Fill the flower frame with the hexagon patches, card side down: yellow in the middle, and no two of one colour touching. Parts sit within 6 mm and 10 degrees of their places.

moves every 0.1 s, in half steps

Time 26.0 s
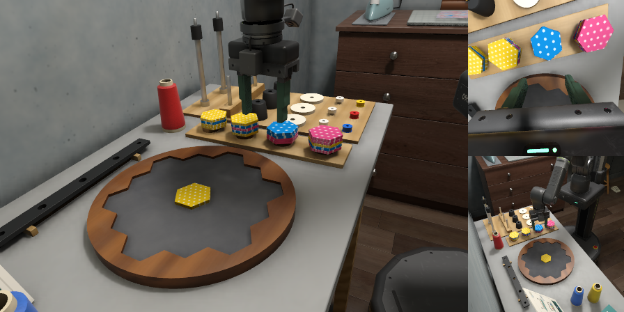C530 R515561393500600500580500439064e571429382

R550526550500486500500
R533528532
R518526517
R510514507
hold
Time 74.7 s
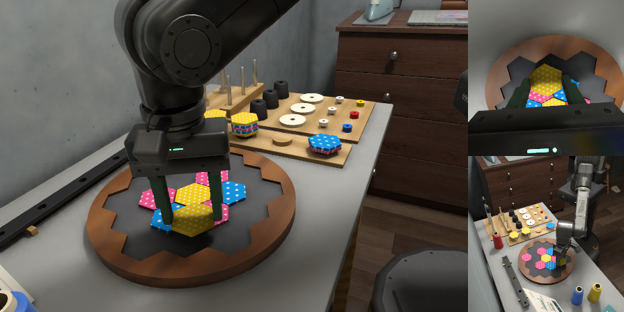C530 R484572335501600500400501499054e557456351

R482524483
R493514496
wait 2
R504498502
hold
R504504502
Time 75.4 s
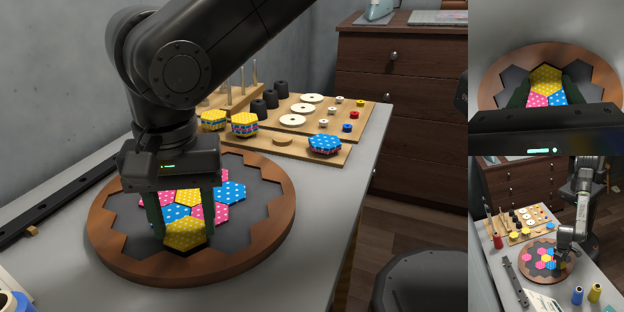C530 R482574334500600500400500499054e555460349

R504510502
R502514501
R501510503
R501506503
R502502501
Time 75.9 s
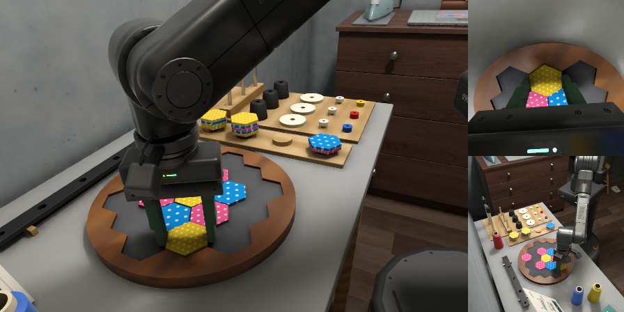C530 R482578334500600500400500499054e554462349

R502500501
hold
hold
R502498501500500500510
hold
hold
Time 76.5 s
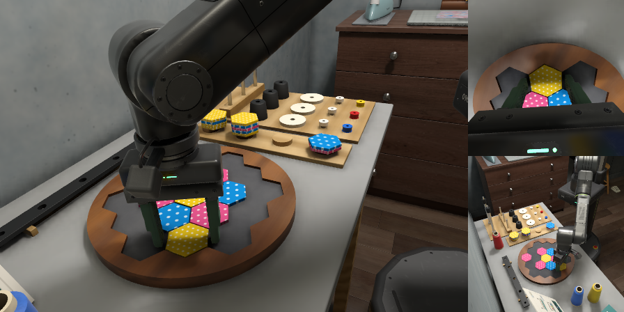C530 R482578334500600500400500499064e554462349

hold
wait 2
R506480506
R515462515
R535448532
R556448551
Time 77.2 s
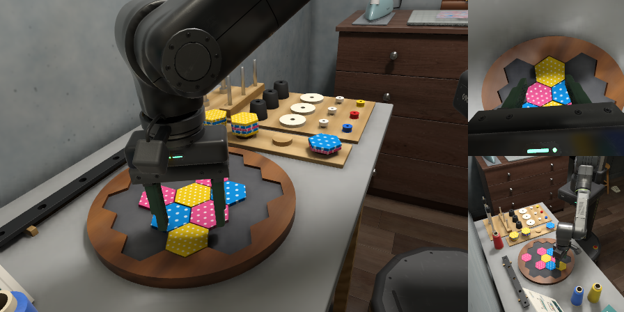C530 R486571337500600500400500499064e558455351

R569454565
R577466571
R580476575500502500500
R580484575
R580490575
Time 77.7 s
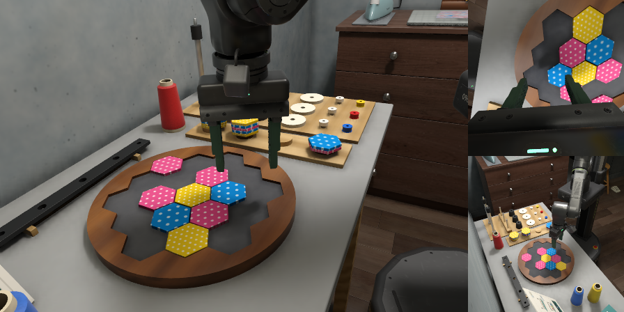C530 R506563356499600500400499499064e569436362

R582494576
R582498576
R582502576
R579508577501502498500
R578514574
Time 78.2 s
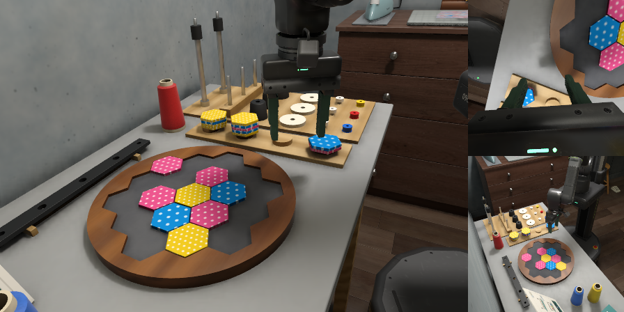C530 R527563376500600500400500500064e577426372

R571520566
R561524556
R543526539
R524524522
R511514508
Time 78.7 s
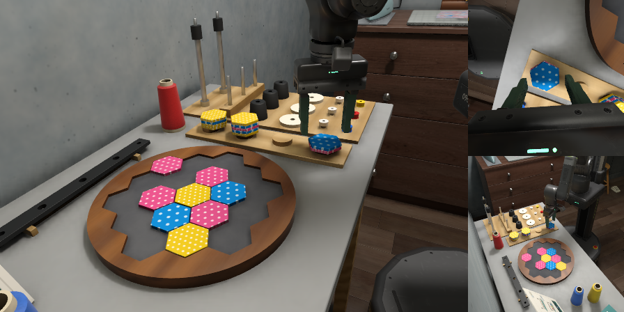C530 R541570389500600500400500500064e575426378

hold
hold
hold
R502508501
R502516501
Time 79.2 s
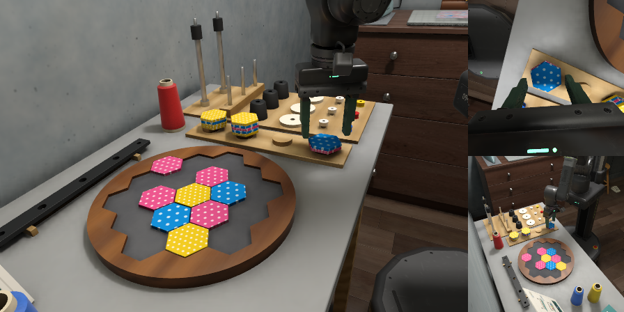C530 R541571389500600500400500500064e574427378

R502516501500498500500
R502512501499498502495
R502508501
R502504501500500500500
hold
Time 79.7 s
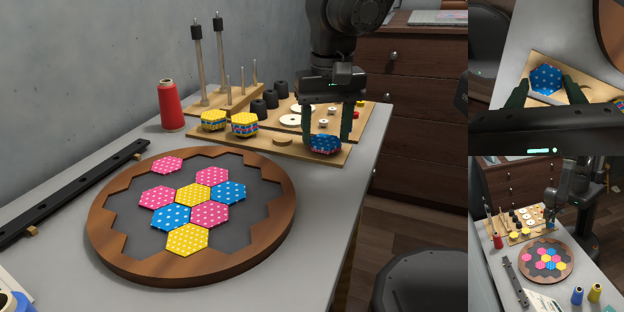C530 R541575390500600500400500499059e572429378

R502500501500500500495
hold
R502500501500500500495
hold
R502500501500500500495
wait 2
R494484499
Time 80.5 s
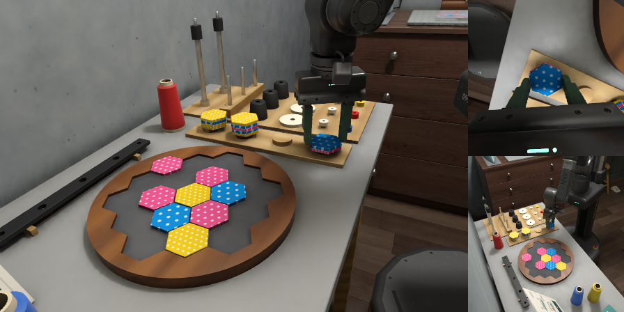C530 R541575390500600500400500499054e572429378

R481468494
R453462486
R427464479
R408472473
R403480470
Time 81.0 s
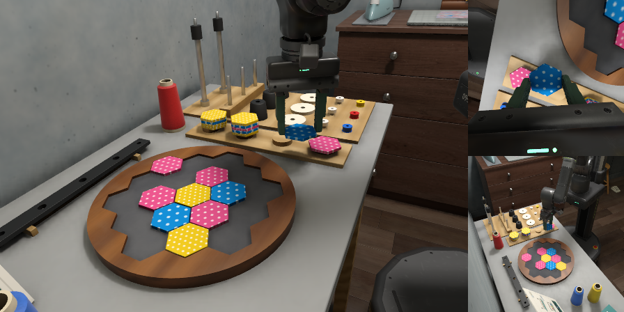C530 R526566385501600500400501499054e573428377

R400490471
R398494470
R398500470
R400504471
R400510471
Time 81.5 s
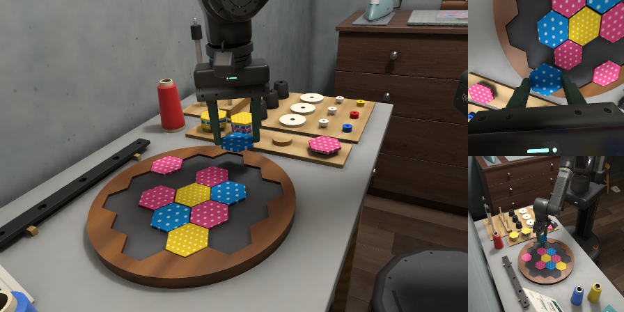C530 R498566377501600500400501499054e562440373

R402516472
R413522476499498502500
R426526481
R450526487
R474524493
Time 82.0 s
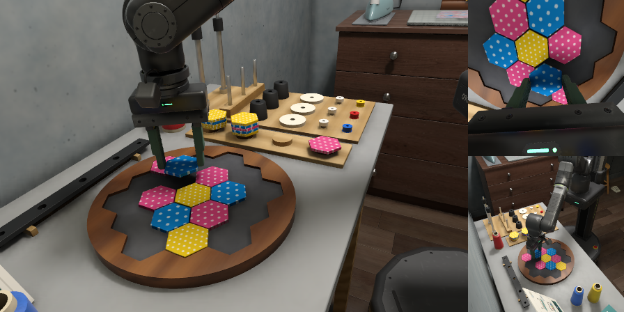C530 R476572371501600500400501498054e550458370

R492514498
hold
hold
hold
hold
R503504504505500503500
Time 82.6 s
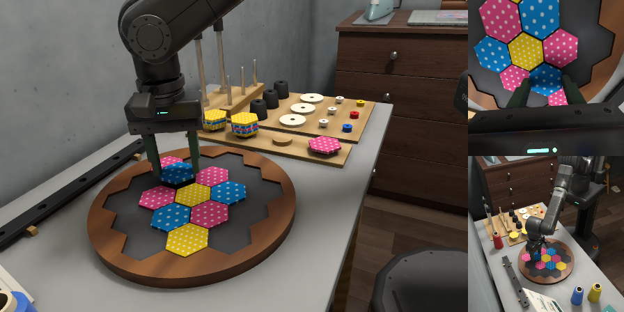C530 R474574370500600500400500498054e549460370

R503510504511500506500
R502508501511500506500
R502504501
R502502501501500503500
R502500501
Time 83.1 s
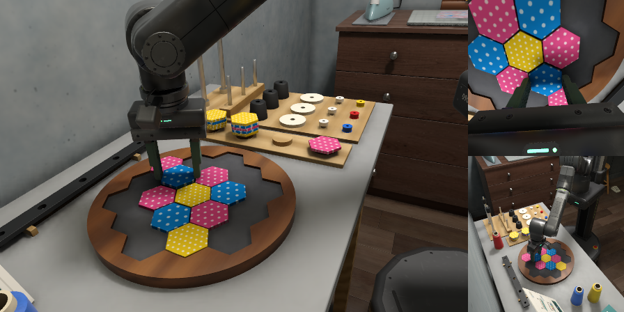C530 R475576371497600506400497498054e549460368

R503498499
hold
R503500499495500497500
R502502501491500495500
R502502501491500495500
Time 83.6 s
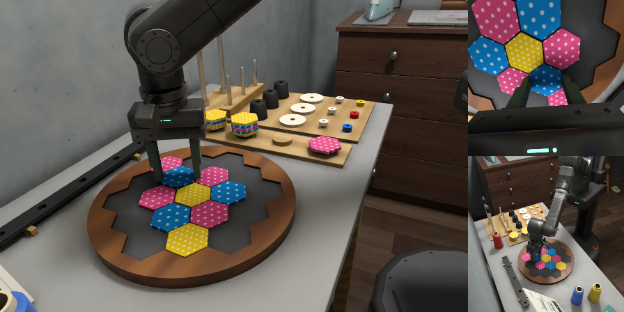C530 R475577370499600502400499498054e549461368

R502502501495500497500
R502500501496500498500
hold
hold
R504498502500500500510
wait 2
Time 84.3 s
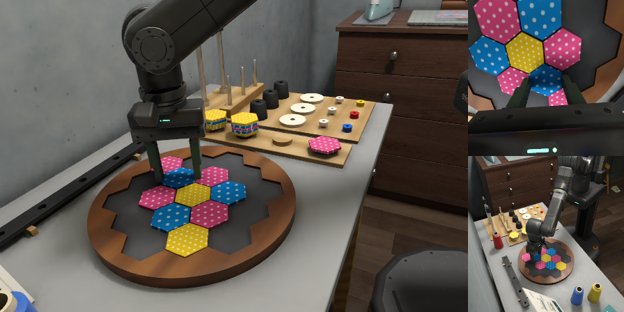C530 R475577370500600500400500498054e548461369

hold
hold
hold
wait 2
R504486502
R509472505
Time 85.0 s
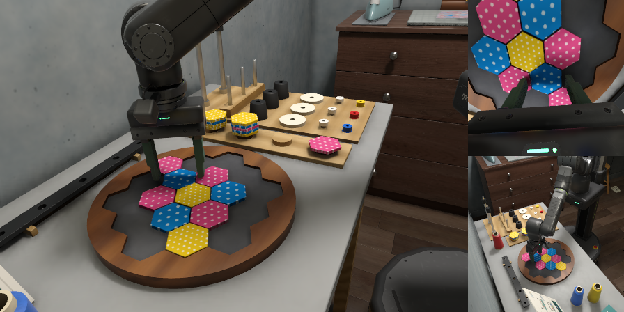C530 R475575370500600500400500498064e549461369

R529460509500494500500
R549456515500484500500
R565460519500474500500
R576468523500468500500
R582476524500464500500
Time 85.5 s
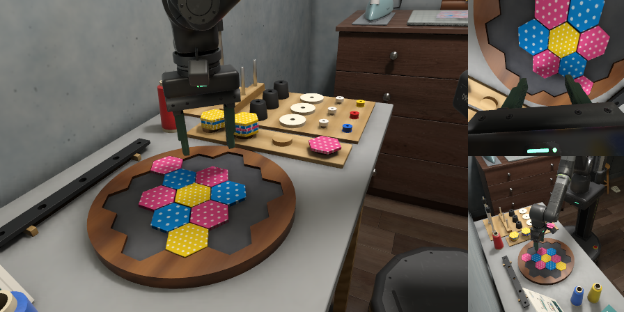C530 R491566375500600500403500477064e558446372

R584482525500464500500
R584488525500464500500
R584492525501464498500
R585496523501464498500
R587500524500464500500
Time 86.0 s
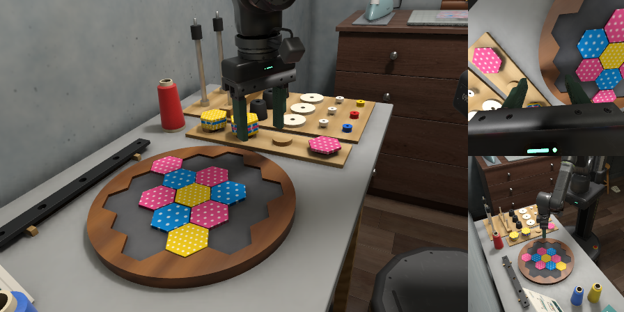C530 R513564381500600500416500446064e569432375

R586504526500464500500
R584508525501464498500
R582512524501464498500
R579518522500466500500
R566522520500472500500
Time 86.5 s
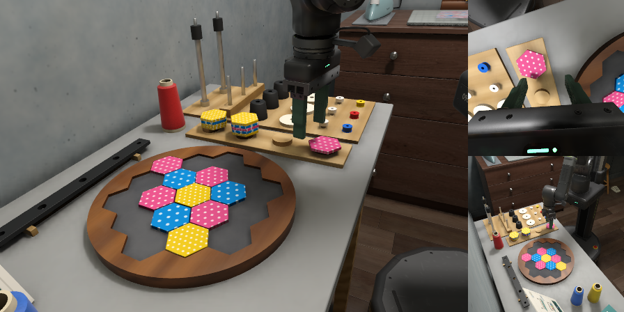C530 R535567388500600500438500421064e576426378

R551524514500480500500
R534522509500488500500
R518518505
R508510502
hold
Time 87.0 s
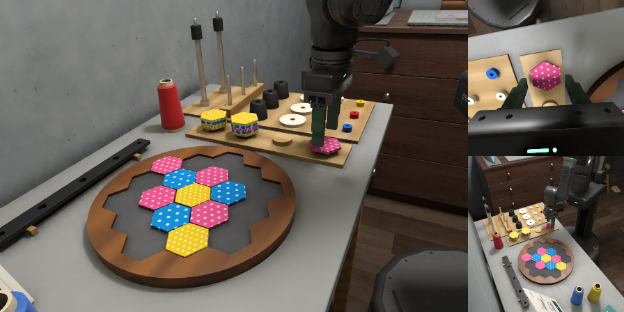C530 R541572390500600500444500417064e574427378

hold
hold
R502508501
R503514499500498500500
R501516498
R500512500500498500495
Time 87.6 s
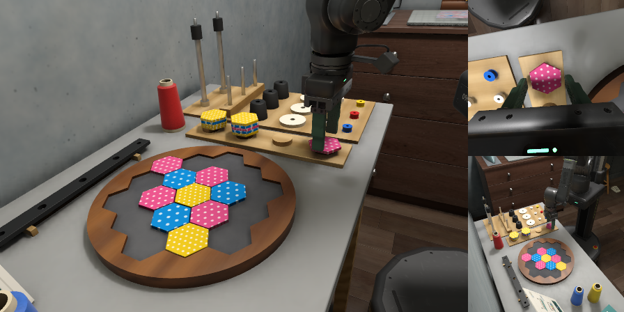C530 R541575389500600500445500416064e572429378

R502508501
R502506501
hold
hold
R502498501500500500495
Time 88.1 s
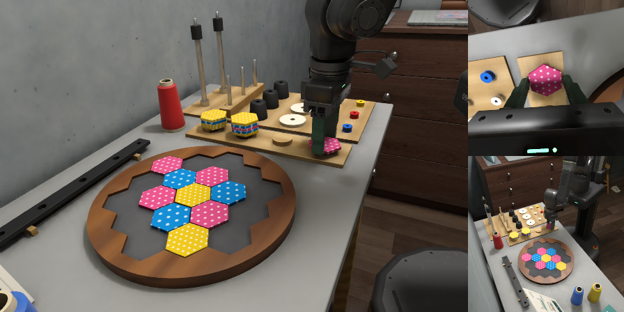C530 R541576389500600500446500416059e570431378

hold
R502498501500500500495
hold
R503498499500500500495
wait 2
R496484495
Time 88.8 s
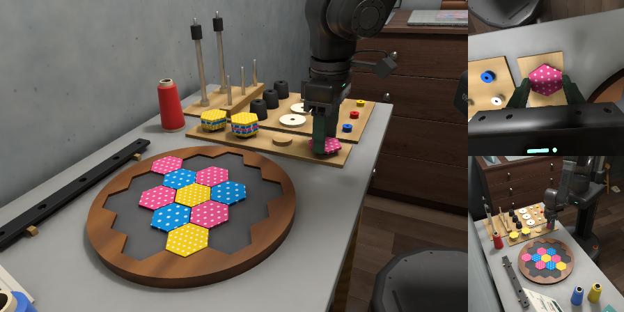C530 R541576389500600500446500416054e570430378

R484470487
R460464469
R439466453
R424470443500498500500
R420478438
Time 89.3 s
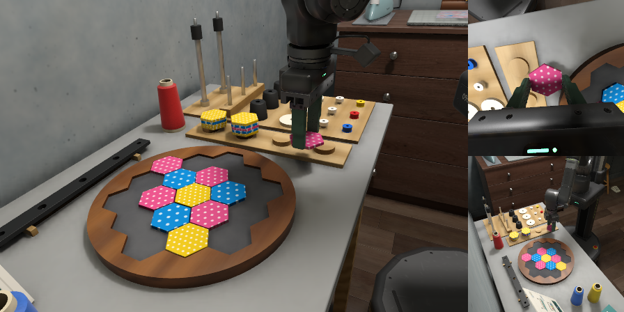C530 R528568380500600501446501416054e573429373

R419486436499498502500
R419490436499496502500
R418492437
R418494437
R418498437499498502500
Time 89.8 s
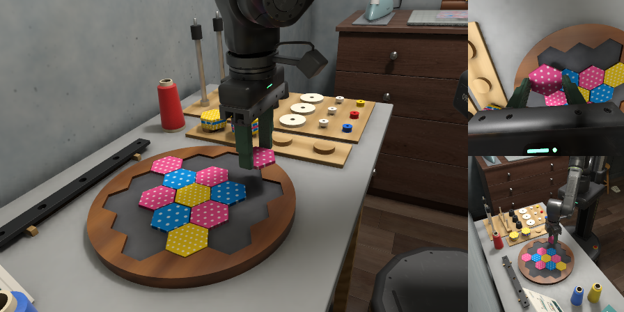C530 R506566362500600500448501415054e567437365

R418500437499496502500
R418504437
R418508437500498500500
R418512437
R420514438499498502500
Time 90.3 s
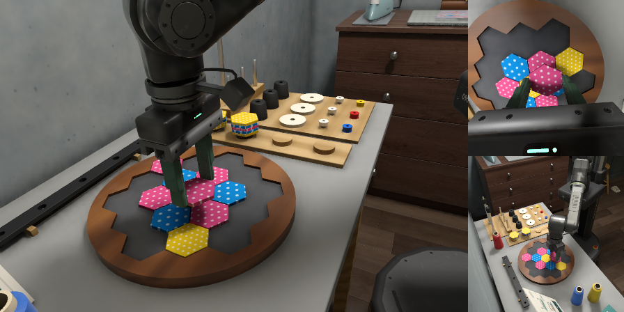C530 R485567346501600501450501413054e556454356

R429518446
R441522454499498502500
R460524469
R479522484
R493512496
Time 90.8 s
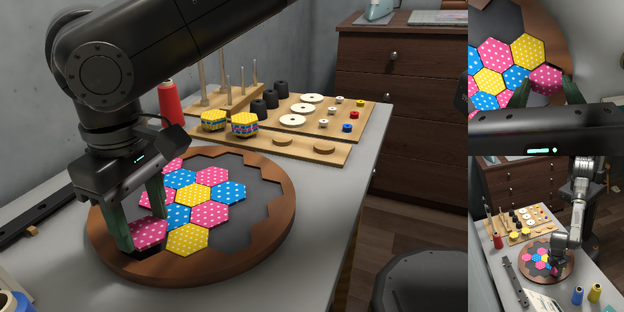C530 R469573334500600501451501413054e549472350

hold
hold
hold
R500502500494500503500
R500506500490500506500
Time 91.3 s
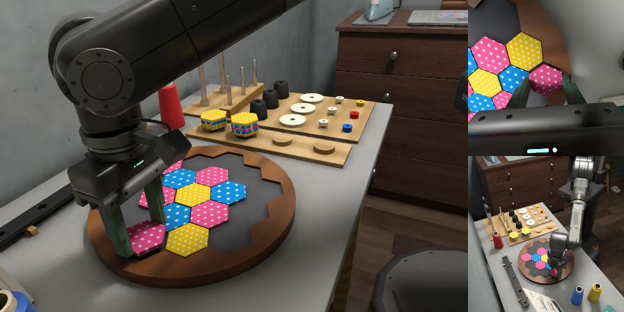C530 R468575333498600498451497413054e549472350

R501506503491500504500
R502504501494500503500
hold
R504498502
hold
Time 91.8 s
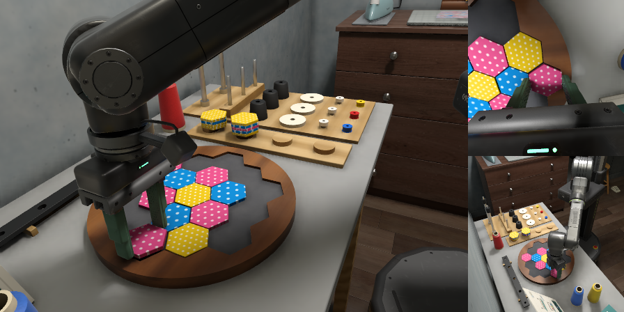C530 R468576334497600494451493413054e549471352

R503498504
R503500504504500497500
R503502504509500496500
R502502501509500496500
R503500499506500497500
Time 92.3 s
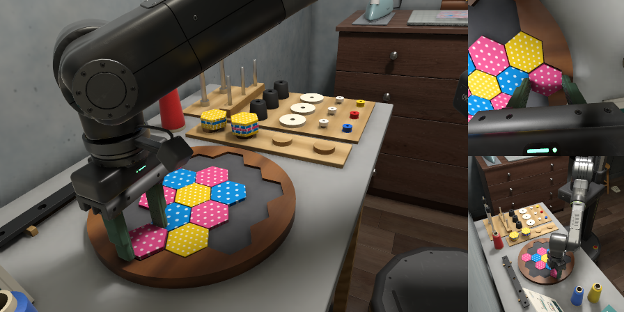C530 R468577334499600499451499413054e549473350

hold
hold
R501498503
hold
R502498501500500500510
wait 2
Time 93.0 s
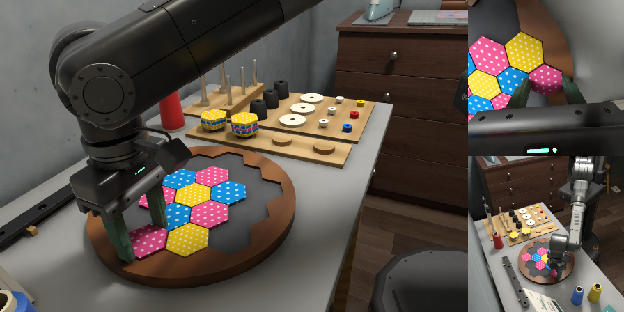C530 R468577334500600500451500413054e549474350

hold
hold
hold
R503480506
R507460513
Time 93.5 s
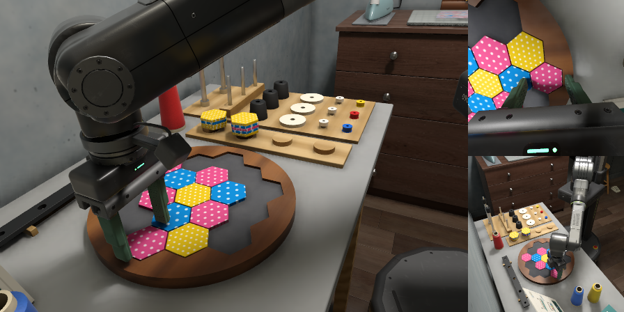C530 R468574334500600500451500413064e549473350

R516444534
R528440558500498500500
R535442578
R539454587500498500500
R544468592
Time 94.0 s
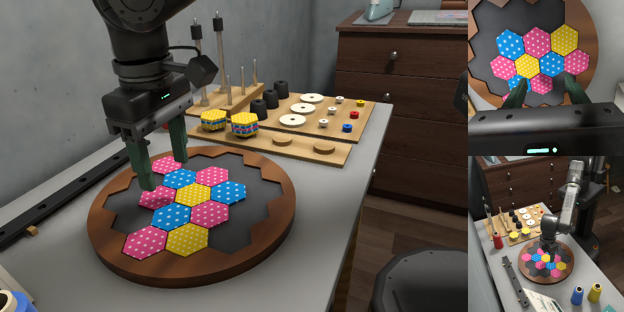C530 R476561353500600500452500412064e554455360

R544476595501498498500
R545480597501496498500
R544486599500496500500
R545490597
R545494597500498500500
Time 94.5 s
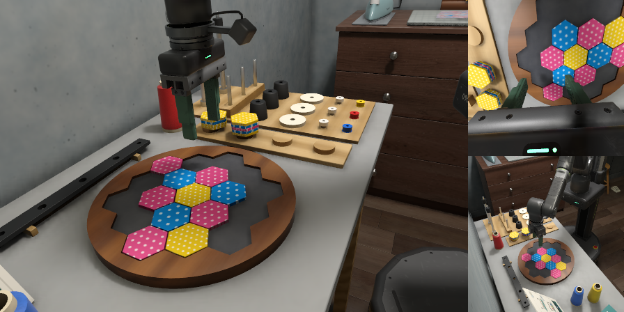C530 R488557379500600500455500411064e560442374

R545500597
R545504597501498498500
R543508596501496498500
R543514594
R538518584
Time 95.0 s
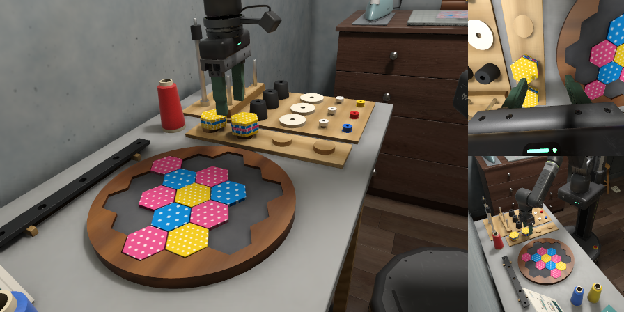C530 R500560405500600500457500410064e564436388

R533522573
R523524549502498501500
R513524526
R507514508500500500500
hold
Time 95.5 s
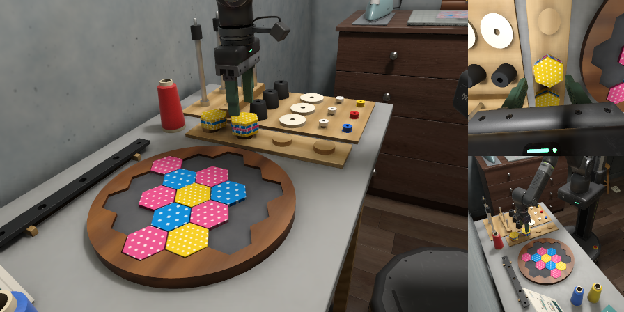C530 R504565414500600500457500410064e562438394

hold
hold
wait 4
R503502495
R506506489500502500500
R506510489
